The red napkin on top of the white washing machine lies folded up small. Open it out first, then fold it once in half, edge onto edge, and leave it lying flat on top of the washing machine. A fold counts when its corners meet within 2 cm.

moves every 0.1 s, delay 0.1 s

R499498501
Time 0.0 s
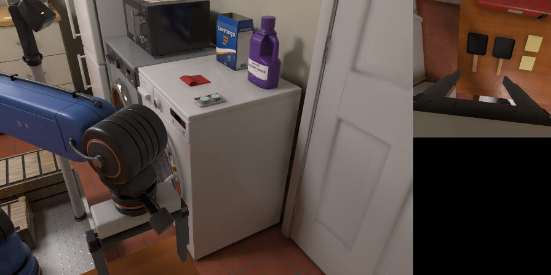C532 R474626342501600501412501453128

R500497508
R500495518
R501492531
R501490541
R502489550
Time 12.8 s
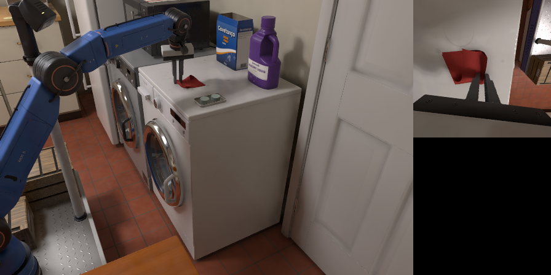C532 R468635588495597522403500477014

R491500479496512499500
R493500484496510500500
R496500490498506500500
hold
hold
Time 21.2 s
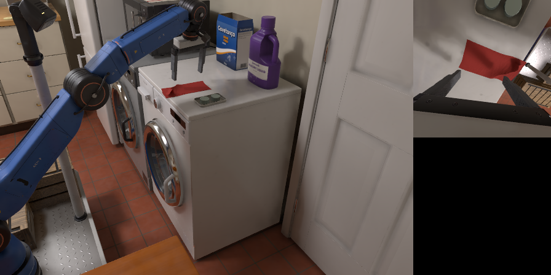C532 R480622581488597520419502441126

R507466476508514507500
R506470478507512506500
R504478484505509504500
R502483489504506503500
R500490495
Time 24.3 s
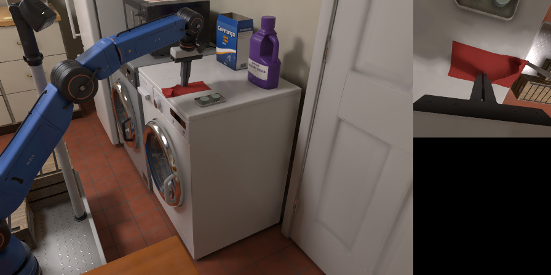C532 R476636580488598513415497447003

R499500500
hold
R499498500
hold
hold
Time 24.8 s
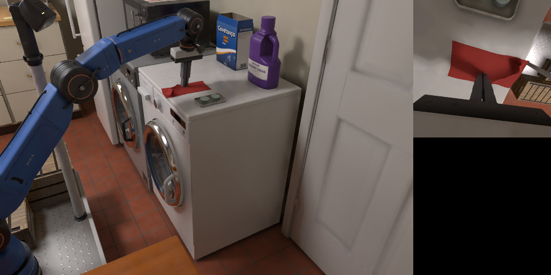C532 R476636580488598513415497447003

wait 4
R499500501500499499500
R499501501500499499521
R500501500
R501501500501500499540
R502501499501500499540
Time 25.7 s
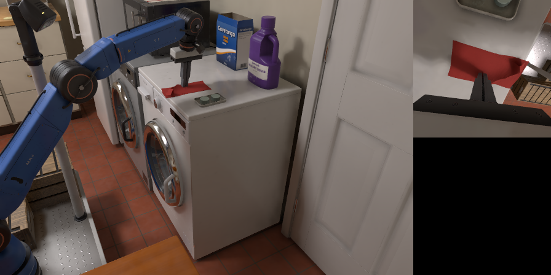C532 R476636580489599513416498446003

R502500499500500500540
R503500499499500500540
R503500499500500500540
R502500499500500500540
R502500499500500500540
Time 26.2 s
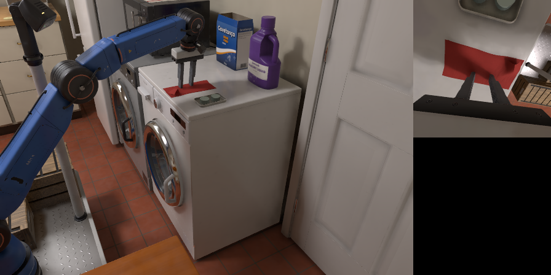C532 R478636580490599514416499446043

R502500499500500500540
R502500499500501500540
R502500499500500500540
R501500499499500501534
hold
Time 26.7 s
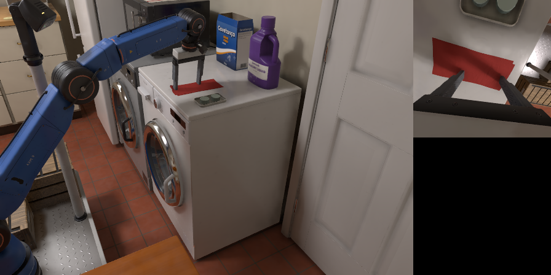C532 R479636579490599514416499446121

R500500500
hold
hold
hold
R498491500
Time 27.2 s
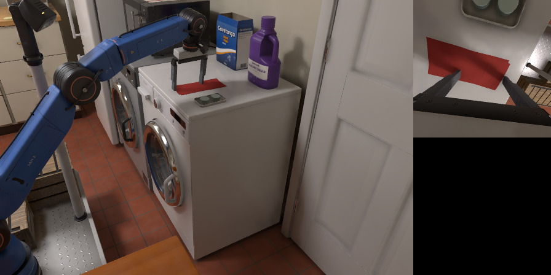C532 R480636579490599514416499446126

R499480499500500500500
R503469495504501501500
R509462490507503502500
R515460484511504503500
R518462480514505503500
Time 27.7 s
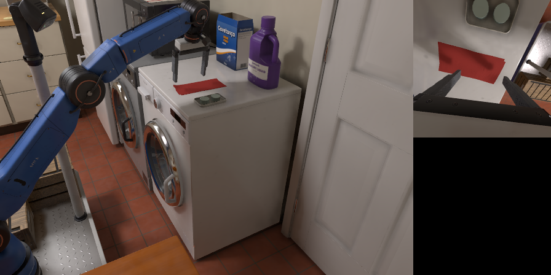C532 R483623576489597520414501448127

R518464479515505503500
R516467482513504503500
R512476487510503502500
R509483491507503501500
R503489496
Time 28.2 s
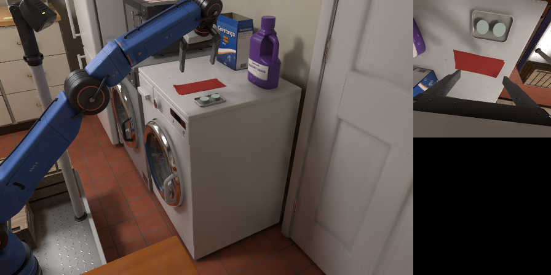C532 R491608567487590542411508455127

hold
hold
R498497500
hold
R499499500500499500500
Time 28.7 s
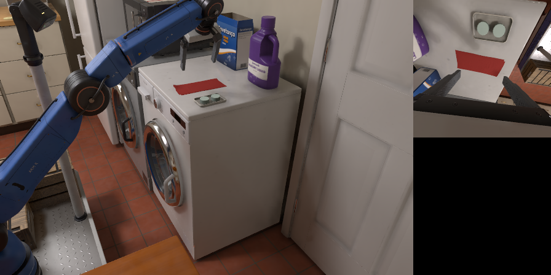C532 R492606566487589544410508456127

R498500501500497498500
R498502503500494496491
R497502505499490494500
R499506506498487493487
R499507506498485491500
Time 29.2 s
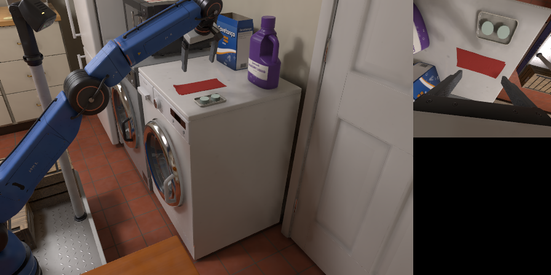C532 R492608568488590541416513447113

R498506506498484491495
R498506506498484491500
R499507506498484491496
R498506506497484490500
R499506506496484490496
